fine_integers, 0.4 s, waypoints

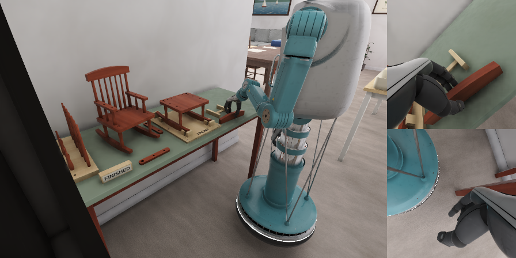R 37 -299 467, -66 -6 -75, 74 7 -67, 24, tips 15 19 124, 16 74 126, 6 43 74. L 338 -35 754, 2 -3 -100, -92 40 -3, 30, tips 15 -24 124, 24 -70 125, 6 -69 125. Base. Camera 49 1034 1260, 39 -78 -49, -89 -45 0
3654,-29901,46748,-17262,-18855,7193,2438,1520,1941,12418,1555,7410,12568,629,4347,7445,33841,-3480,75438,-17188,26249,-589,3031,1495,-2410,12417,2380,-6951,12493,625,-6930,12502,0,0,0

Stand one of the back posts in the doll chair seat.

3652,-29899,46748,-17261,-18856,7193,2454,1505,1897,12497,1551,7427,12570,626,4350,7498,33887,-3483,79980,-17189,26240,-609,3059,1511,-2384,12421,2386,-6957,12491,674,-6943,12504,2,17,0
